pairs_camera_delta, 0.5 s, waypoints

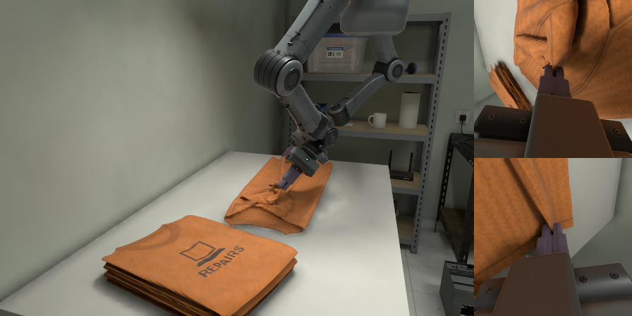R 213 -11 1652, -65 64 41, -68 -73 5, 3. L 147 87 1199, -63 77 -4, 76 63 16, 3. Base. Camera 459, 1 -97 -26

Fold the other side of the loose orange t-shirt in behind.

R: position x=-4 y=-12 z=-1 rotation rx=-1.2 ry=+1.0 rz=-3.5 grip=-2 | L: position x=-10 y=-34 z=-7 rotation rx=-0.6 ry=+6.3 rz=-1.7 grip=-3 | base forward=+0 left=+0 turn_left=+0.0
